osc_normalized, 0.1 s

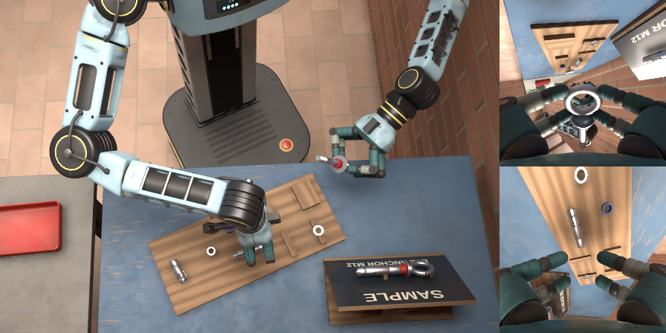R 492 -168 97, 8 13 -99, -95 32 -4, 33, tips 19 -25 109, 19 24 109, -19 24 109, -19 -24 109. L 451 38 133, 27 -86 -44, 96 17 24, 33, tips 19 25 110, 19 -24 110, -19 -21 110, -19 21 109. Base. Camera 708 -297 1228, -30 15 -94, 44 90 0

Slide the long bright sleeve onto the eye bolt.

[0.008, -0.030, -0.065, -0.039, 0.022, 0.070, 0.40, 0.000, 0.000, 0.000, 0.000, 0.000, 0.000, 0.000, 0.000, 0.000, 0.000, 0.000, 0.000, 0.000, 0.000, 0.000, 0.000, 0.000, 0.000, 0.69, 0.000, 0.000, 0.000, 0.000, 0.000, 0.000, 0.000, 0.000, 0.000, 0.000, 0.000, 0.000, 0.000, 0.000, 0.000]
